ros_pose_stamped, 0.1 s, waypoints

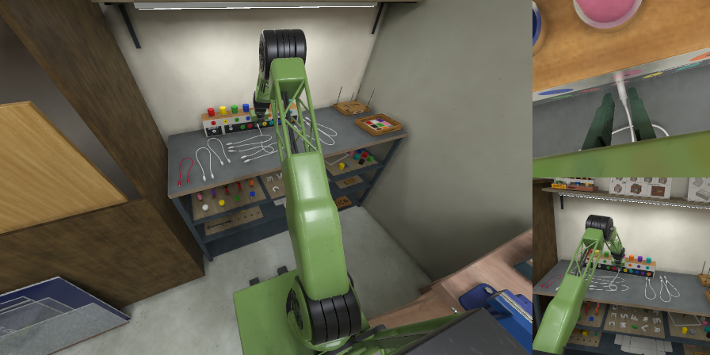R 1084 -133 45, 47 -2 -88, -3 -100 0, 24. Base. Camera 18 168 647, 67 -23 -71, -32 -95 0
pose: {position: {x: 1.0837, y: -0.1326, z: 0.0447}, orientation: {x: 0.970, y: -0.016, z: 0.242, w: 0.004}}
gripper: {position: 0.0243}
base: {forward: 0.0000, left: 0.0000, turn_left: 0.000}

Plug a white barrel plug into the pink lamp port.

pose: {position: {x: 1.0280, y: -0.0807, z: 0.0647}, orientation: {x: 0.969, y: 0.141, z: 0.201, w: -0.015}}
base: {forward: -0.0002, left: 0.0000, turn_left: 0.000}
